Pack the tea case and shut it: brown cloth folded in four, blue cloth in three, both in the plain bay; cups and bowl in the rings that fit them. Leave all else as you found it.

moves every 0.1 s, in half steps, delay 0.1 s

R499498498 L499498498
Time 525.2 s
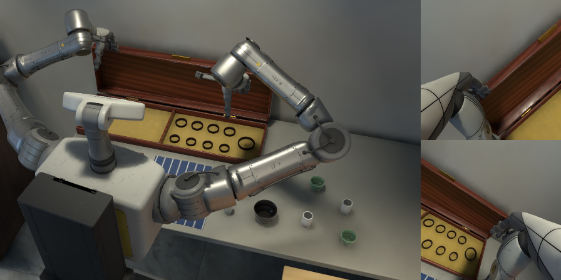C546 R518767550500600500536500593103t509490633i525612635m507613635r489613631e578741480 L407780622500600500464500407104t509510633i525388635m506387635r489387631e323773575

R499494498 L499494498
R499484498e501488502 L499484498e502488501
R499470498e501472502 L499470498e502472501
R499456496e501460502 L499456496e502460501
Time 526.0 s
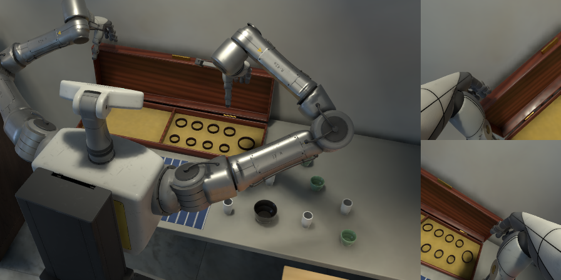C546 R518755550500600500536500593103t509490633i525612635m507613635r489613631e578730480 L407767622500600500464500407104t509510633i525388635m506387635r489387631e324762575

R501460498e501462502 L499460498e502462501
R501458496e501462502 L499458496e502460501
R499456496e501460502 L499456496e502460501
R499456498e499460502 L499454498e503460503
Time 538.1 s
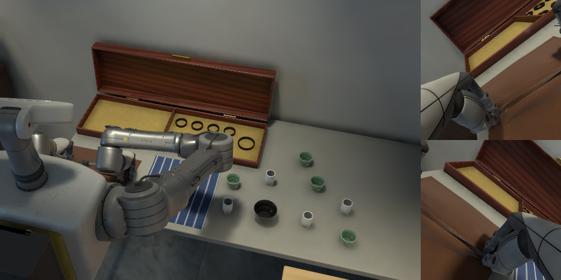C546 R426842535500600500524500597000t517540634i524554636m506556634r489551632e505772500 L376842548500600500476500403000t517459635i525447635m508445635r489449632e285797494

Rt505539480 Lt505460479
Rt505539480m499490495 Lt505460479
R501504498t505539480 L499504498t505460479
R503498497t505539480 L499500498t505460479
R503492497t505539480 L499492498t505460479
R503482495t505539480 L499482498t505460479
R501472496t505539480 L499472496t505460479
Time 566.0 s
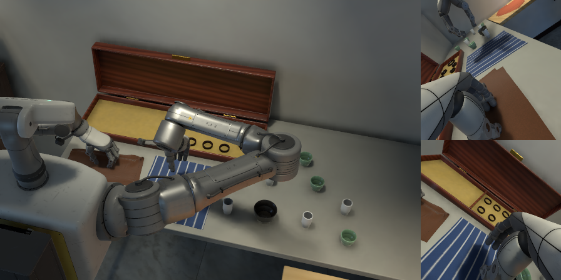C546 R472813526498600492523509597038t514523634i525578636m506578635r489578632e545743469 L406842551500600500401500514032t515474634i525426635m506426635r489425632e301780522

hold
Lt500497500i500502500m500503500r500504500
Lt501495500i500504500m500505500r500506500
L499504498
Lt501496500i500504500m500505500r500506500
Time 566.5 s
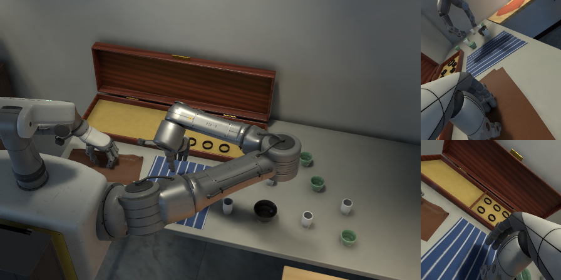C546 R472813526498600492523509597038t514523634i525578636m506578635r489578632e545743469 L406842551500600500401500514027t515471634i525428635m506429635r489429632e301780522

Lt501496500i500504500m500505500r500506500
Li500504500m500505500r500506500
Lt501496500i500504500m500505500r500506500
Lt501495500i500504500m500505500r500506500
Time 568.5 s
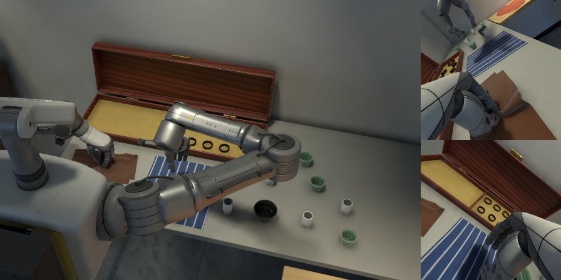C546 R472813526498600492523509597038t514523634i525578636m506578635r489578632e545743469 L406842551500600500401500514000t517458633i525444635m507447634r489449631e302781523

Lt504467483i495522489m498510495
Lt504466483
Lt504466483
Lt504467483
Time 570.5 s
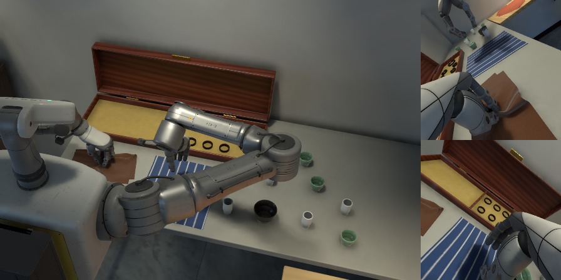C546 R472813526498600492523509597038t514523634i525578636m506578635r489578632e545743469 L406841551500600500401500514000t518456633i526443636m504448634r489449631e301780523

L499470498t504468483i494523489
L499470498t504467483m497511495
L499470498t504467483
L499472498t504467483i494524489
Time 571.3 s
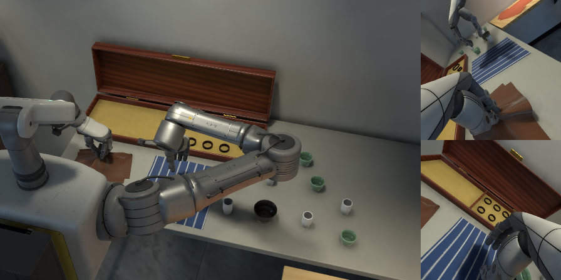C546 R472813526498600492523509597038t514523634i525578636m506578635r489578632e545743469 L406830551500600500401500514000t517456633i526444636m508448635r489449631e300775525

Lt504465482
L499498498t504465482i493524489
Lt504465482
Lt505464482m497512494
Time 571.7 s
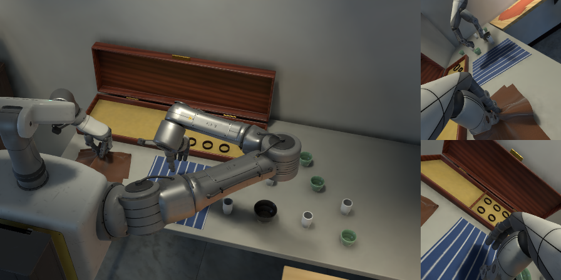C546 R472813526498600492523509597038t514523634i525578636m506578635r489578632e545743469 L406829551500600500401500514000t517457633i526445636m508448635r489449631e300774525

Lt505464482
Lt505464482
Lt505464481m500512493
Lt505464481
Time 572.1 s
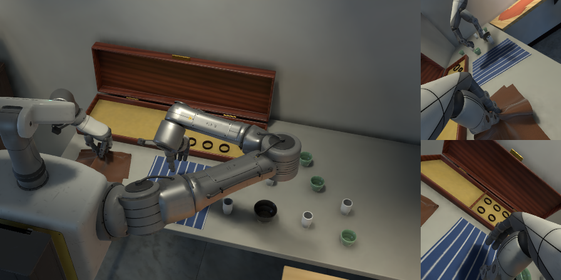C546 R472813526498600492523509597038t514523634i525578636m506578635r489578632e545743469 L406829551500600500401500514000t517457634i526445636m505449635r489449631e300774525

Lt505464481
Lt505464481
Lt505464481
L499492498t505464481
L499482498t505464481
L499472498501502502500t505464481
L499466498501502504500t505464481
L499462498t505464481
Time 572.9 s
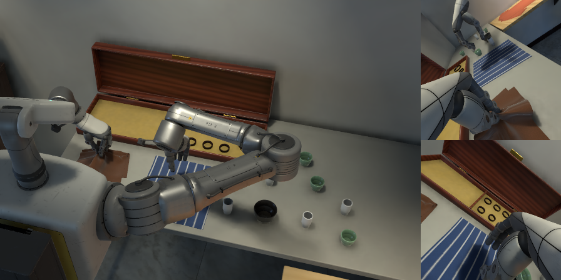C546 R472813526498600492523509597038t514523634i525578636m506578635r489578632e545743469 L406826551500600500401500514000t517457634i526445636m505449635r489449631e300772526

L499458498501500504500t505464481
L499456498t505464481
L501456498499500502500t505464481
L500458500499500504500t505464481
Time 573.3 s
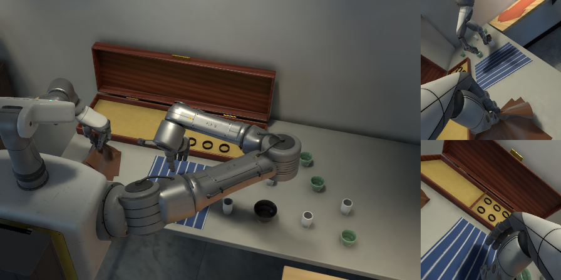C546 R472813526498600492523509597038t514523634i525578636m506578635r489578632e545743469 L406817551497600501401497515000t517457634i526445636m505449635r489449631e300766528

L500460500t505464481
L499458502502502506500t505464481
L497458503502504506500t505464481
L496458507502504508500t505464481
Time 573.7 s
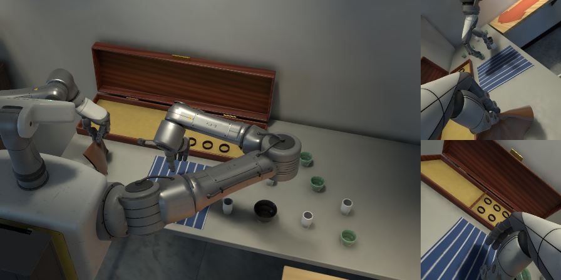C546 R472813526498600492523509597038t514523634i525578636m506578635r489578632e545743469 L405809551494600501401494515000t517457634i526445636m505449635r489449631e301762530

L495460510500502508500t505464481
L493466510500502506500t505464481
L495470510502502506500t505464481
L495476510501502504500t505464481
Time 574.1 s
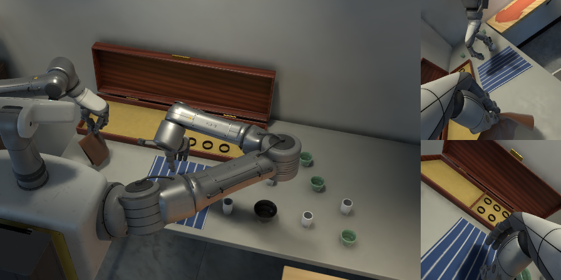C546 R472813526498600492523509597038t514523634i525578636m506578635r489578632e545743469 L404801553489599502402489517000t517457634i526445636m505449636r489449631e302756533

L496482507501502504500t505464481
L497490503t505464481
L499494498t505464481
Lt505464481
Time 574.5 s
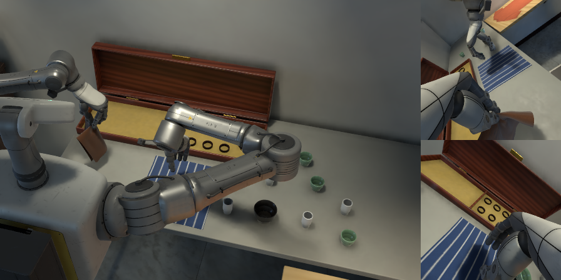C546 R472813526498600492523509597038t514523634i525578636m506578635r489578632e545743469 L403798555486599503403486518000t517456634i526445636m505449636r489449631e304753534

Lt505464481
Lt505464481
Lt505464481
Lt505464481
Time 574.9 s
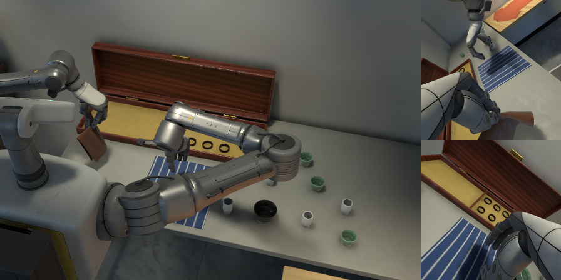C546 R472813526498600492523509597038t514523634i525578636m506578635r489578632e545743469 L403797555486599503403486518000t517456634i526445636m505449636r489449631e304753534

Lt505464481
Lt505464481
Lt505464481
Lt505464481
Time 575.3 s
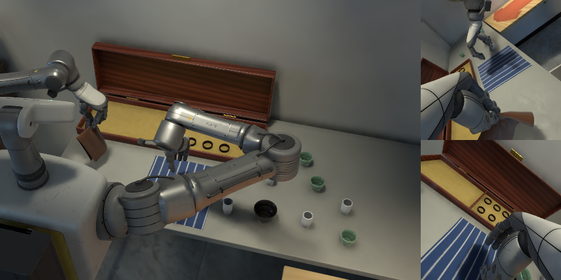C546 R472813526498600492523509597038t514523634i525578636m506578635r489578632e545743469 L403797555486599503403486518000t517456634i526445636m505449636r489449631e304753534

Lt505464481
Lt505464481
Lt505464481
Lt505464481
Lt505464481
Lt505464481
Lt505464481 B503498500
Lt505464481 B513493500
R500500500 Lt505464481 B525486500
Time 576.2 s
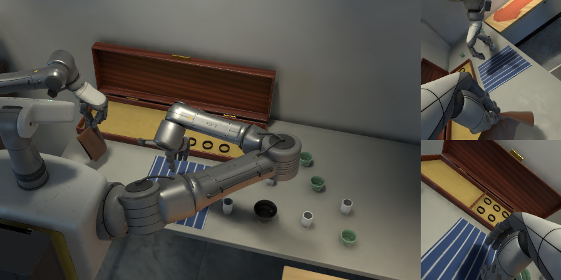C546 R472813526498600492523508597038t514523634i525578636m506578635r489578632e546743469 L404797556486599503403486518000t517456634i526445636m505449636r489449631e304753534

Lt505464481 B534481500
Lt505464481 B536480500
Lt505464481 B530483500
Lt505464481 B519489500
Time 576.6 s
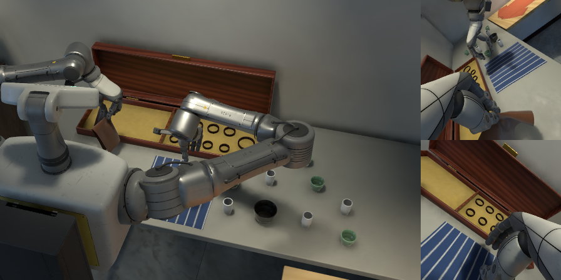C546 R486814541497600491523509597038t514523634i525578636m506578635r489578632e558743483 L417798570486599502403486519000t517456634i526445636m505449636r489449631e316753548

Lt505464481
Lt505464481
Lt505464481
Lt505464481
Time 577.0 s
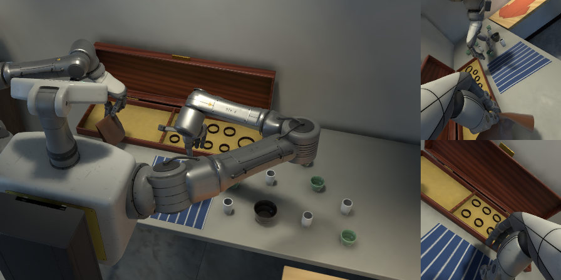C546 R485813540498600492523508597038t514523634i525578636m506578635r489578632e559742484 L417797569486599503403486518000t517456634i526445636m505449636r489449631e317752549

Lt505464481
Lt505464481
Lt505464481
Lt505464481
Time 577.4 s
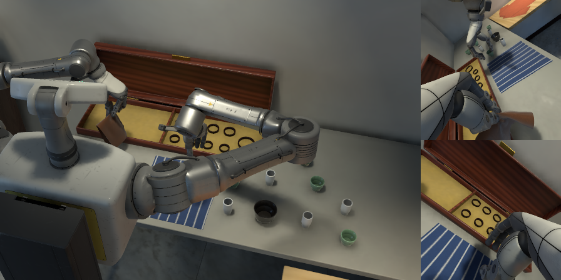C546 R486813541498600492523509597038t514523634i525578636m506578635r489578632e559743484 L418798570486599503403486519000t517456634i526445636m505449636r489449631e318753549

Lt505464481
Lt505464481
Lt505464481
Lt505464481
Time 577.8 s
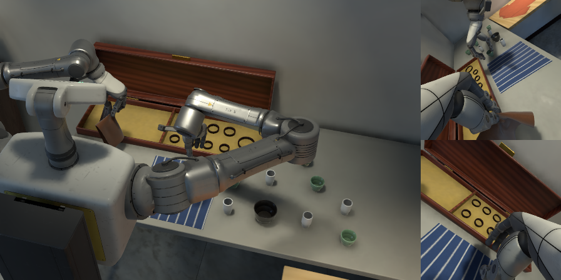C546 R486813541498600492523509597038t514523634i525578636m506578635r489578632e559743484 L417797570486599503403486518000t517456634i526445636m505449636r489449631e317753549

Lt505464481
Lt505464481
Lt505464481
Lt505464481
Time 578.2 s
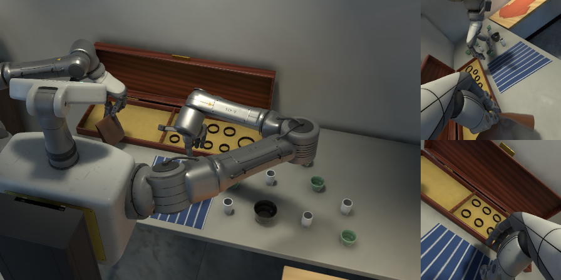C546 R486813541498600492523509597038t514523634i525578636m506578635r489578632e559743484 L417797570486599503403486518000t517456634i526445636m505449636r489449631e317753549

Lt505464481
Lt505464481
Lt505464481
Lt505464481
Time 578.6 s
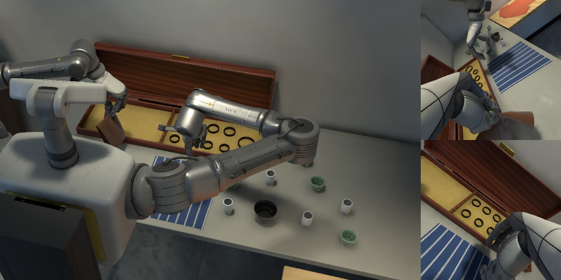C546 R486813541498600492523509597038t514523634i525578636m506578635r489578632e559743484 L417797570486599503403486518000t517456634i526445636m505449636r489449631e317753549

L495496504t505464481
L487492514501500502500t505464481
L480488525501502504500t505464481
L476486532501502504500t505464481
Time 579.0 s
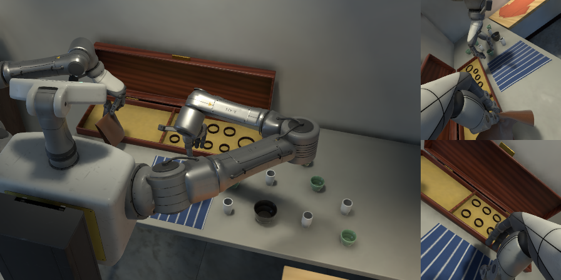C546 R486813541498600492523509597038t514523634i525578636m506578635r489578632e559743484 L415796573485599503403485519000t517456634i526445636m505449636r489449631e317751549

L472486539501502504500t505464481
L471486544502502506500t505464481
L472488546502502506500t505464481
L474490547502502506500t505464481
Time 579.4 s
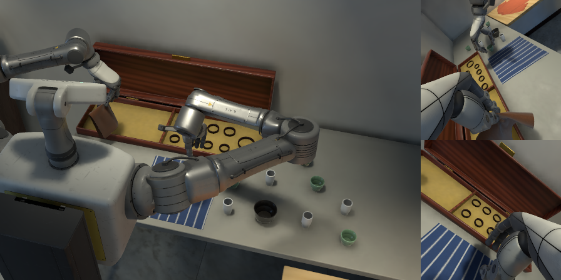C546 R486813541498600492523509597038t514523634i525578636m506578635r489578632e559743484 L410794581482598504404482520000t517456634i526445636m505449636r489449631e317749549

L475494549502502506500t505464481
L477498550502502508500t505464481
L478500554502502508500t505464481
L481500558503500510500t505464481
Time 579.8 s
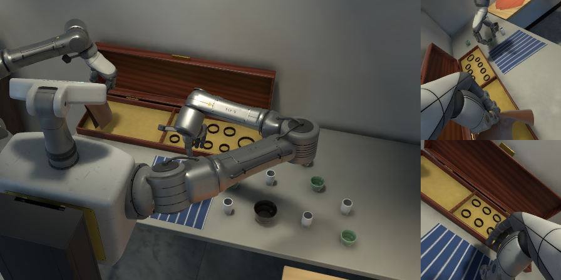C546 R486813541498600492523509597038t514523634i525578636m506578635r489578632e559743484 L404793593478597505405477522000t517456634i526445636m505449636r489449631e319747551

L484500561503500510500t505464481
L484498561503502510500t505464481
L485500554505502509500t505464481
L483502549505502509500t505464481
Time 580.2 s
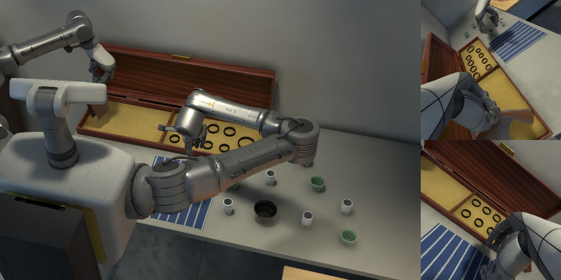C546 R486813541498600492523509597038t514523634i525578636m506578635r489578632e559743484 L401794606472596506407471522000t517456634i526445636m505449636r489449631e326746554

L484506538503500510500t505464481
L486508529505500509500t505464481
L489520518505502511500t505464481
L489532512504500513500t505464481
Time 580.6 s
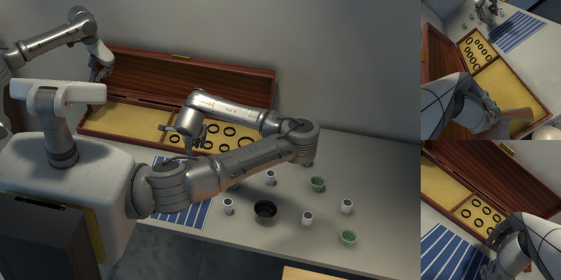C546 R486813541498600492523509597038t514523634i525578636m506578635r489578632e559743484 L397796614466594508409465522000t517456634i526445636m505449636r489449631e332745556

L493534504503500510500t505464481
L496530501502500508500t505464481
L498518499t505464481
L497504497502500501500t505464481
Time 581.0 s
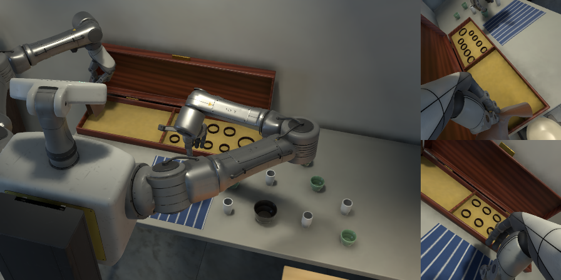C546 R486813541498600492523509597038t514523634i525578636m506578635r489578632e559743484 L396803616459591509412458522000t517456634i526445636m505449636r489449631e335747557

L499498496t505464481
Lt505464481
Lt505464481
Lt505464481
Lt505464481
Lt505464481
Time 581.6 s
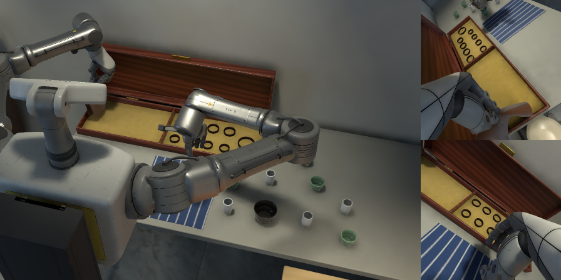C546 R486813541498600492523509597038t514523634i525578636m506578635r489578632e559743484 L396803616459591510412458521000t517456634i526445636m505449636r489449631e334747557

Lt505464481
Lt505464481
L501500498t505464481
L505506496t505464481
L513512494501500502500t505464481e518502505
L519518492501498504500t505464481
L525520493501498504500t505464481
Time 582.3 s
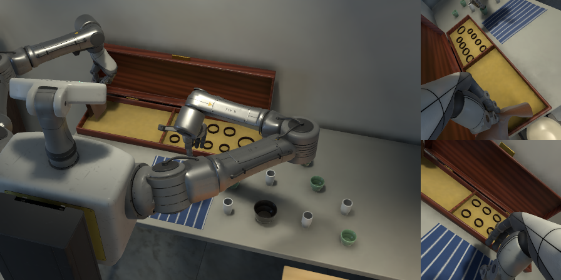C546 R486813541498600492523509597038t514523634i525578636m506578635r489578632e559743484 L397805615458590510412457521000t517456634i526445636m505449636r489449631e335748557

L528524490501498504500t505464481
L530524489501498504500t505464481
L532524489t505464481
L533522490501498502500t505464481
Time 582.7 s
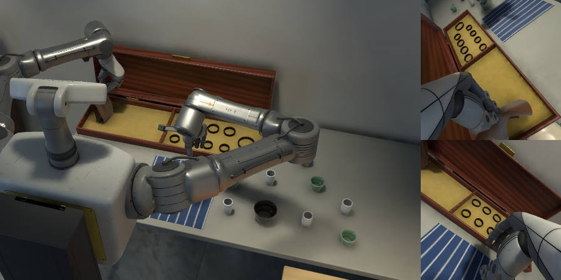C546 R486813541498600492523509597038t514523634i525578636m506578635r489578632e559743484 L404810614455589510413454519000t517456634i526445636m505449636r489449631e340750558

L533522490t505464481
L533522490t505465481
L533522490502498499500t505465481
L533522490t505464481
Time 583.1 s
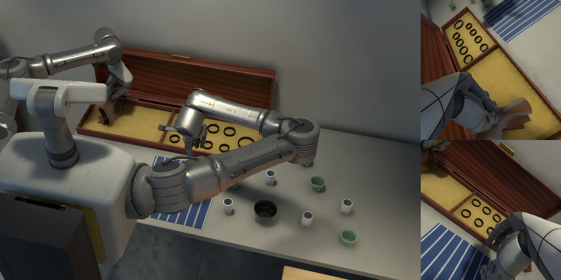C546 R486813541498600492523509597038t514523634i525578636m506578635r489578632e559743484 L411816612454589509413454519000t517456634i526445636m505449636r489449631e346753558

L531522491t505464481
L531522491t505465481
L533524490500498500500t505465481
L531524493t505465481
